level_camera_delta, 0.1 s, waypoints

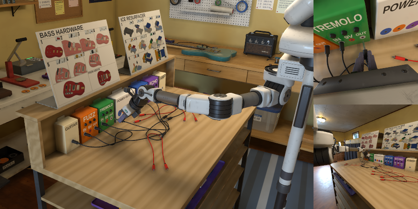R -151 695 1430, -55 78 31, 50 0 87, 12. Base. Camera 1600, 1 39 92, 100 -3 0

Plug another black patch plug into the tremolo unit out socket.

R499500500500500500488 B500499500
